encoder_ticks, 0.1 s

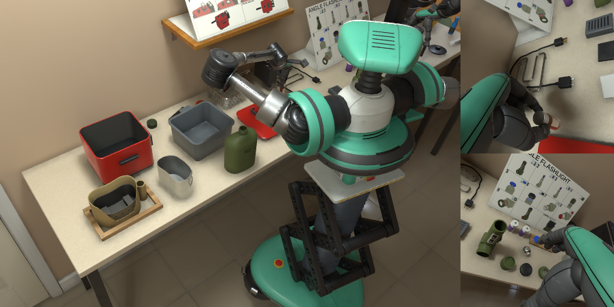R joints -64 68 108 115 96 -90 5, 323 -492 1182, 0 0 -100, 100 0 0, 96, tips 15 -12 123, 21 106 124, 4 106 125, -13 107 122, -28 104 102. L joints 116 36 -115 112 80 -40 37, 471 -2 991, -1 -1 -100, -69 72 0, 7, tips 15 -31 124, 15 -61 125, 7 -45 63, -10 -42 57, -22 -42 51. Torso joints 278. Base. Camera -679 792 1985, 62 -31 -72, -41 -91 3
1319,2827,3273,3358,3146,1027,2099,96,15,-12,123,21,106,124,4,106,125,-13,107,122,-28,104,102,3373,2460,737,3320,2960,1595,2466,7,15,-31,124,15,-61,125,7,-45,63,-10,-42,57,-22,-42,51,278,0,0,2048

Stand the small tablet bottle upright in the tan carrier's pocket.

1319,2827,3272,3358,3145,1028,2099,96,15,-12,123,21,106,124,4,106,125,-13,107,122,-28,104,102,3422,2582,709,3421,2942,1559,2495,0,17,-47,119,18,-45,120,7,-44,63,-10,-43,56,-21,-42,51,279,0,0,2048
